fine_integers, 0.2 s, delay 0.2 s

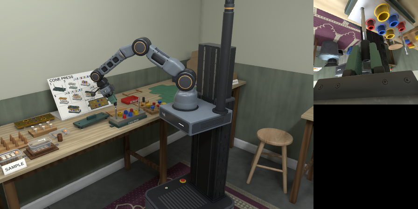R 376 -332 171, -40 24 -88, -53 -85 1, 18. Base. Camera 973 1133 733, -50 -79 -35, -85 53 -1
37587,-33193,17100,-28155,8127,7006,1811,0,0,0

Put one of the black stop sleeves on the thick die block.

37572,-33185,16037,-28156,8127,7003,0,-2,0,2
